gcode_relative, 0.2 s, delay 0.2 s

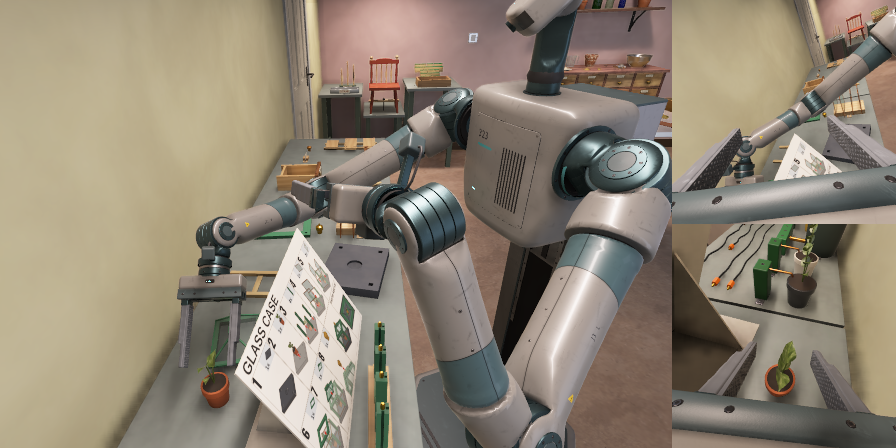R 783 40 124, 24 73 -64, 95 -31 0, 82. L 513 62 445, 7 -96 -25, -96 0 -26, 128. Base. Camera 700 641 724, -26 -83 -49, -95 32 -4

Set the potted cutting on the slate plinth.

T1 G91 G1 X1.2 Y0.7 Z-23.8
